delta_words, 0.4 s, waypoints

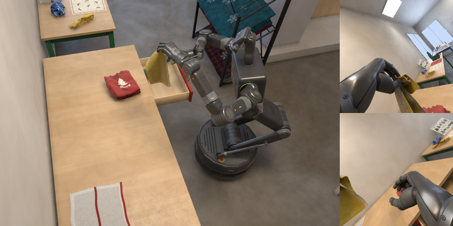R 79 1350 1498, -57 10 -82, -82 -14 56, 27, tips 15 25 125, 21 67 126, 4 67 125, -12 68 122, -27 70 109. L 28 1093 1300, -55 62 56, 44 79 -44, 2, tips 16 -42 122, 21 -59 125, 4 -59 125, -13 -54 122, -27 -56 109. Base. Camera 2383, 5 78 62, 100 -6 0

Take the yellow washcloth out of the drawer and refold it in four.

R left 7 up 6 near 32 ccw 2 open 1t500500500i500500500m500500500r500500500l500501500 L left 2 up 1 near 18 cw 10 close 2t501490496i500508497m500503499r500500500l500500500
